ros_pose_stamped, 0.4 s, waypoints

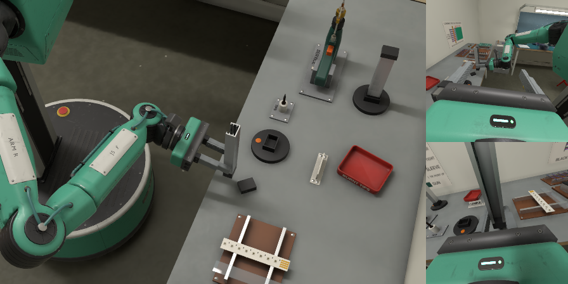R 596 -276 97, 96 -21 -20, -21 -98 -1, 31. L 519 80 288, -15 -99 -7, -98 15 -10, 110. Camera 662 -932 1157, -9 55 -83, 99 17 1
right_pose: {position: {x: 0.5957, y: -0.2759, z: 0.0974}, orientation: {x: 0.769, y: -0.084, z: 0.631, w: 0.065}}
right_gripper: {position: 0.0314}
left_pose: {position: {x: 0.5188, y: 0.0798, z: 0.2876}, orientation: {x: 0.451, y: -0.576, z: 0.470, w: 0.494}}
left_gripper: {position: 0.1100}

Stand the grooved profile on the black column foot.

right_pose: {position: {x: 0.6598, y: -0.1887, z: 0.0937}, orientation: {x: 0.767, y: -0.081, z: 0.633, w: 0.065}}
right_gripper: {position: 0.0214}
left_pose: {position: {x: 0.5184, y: 0.0798, z: 0.2879}, orientation: {x: 0.450, y: -0.577, z: 0.470, w: 0.494}}
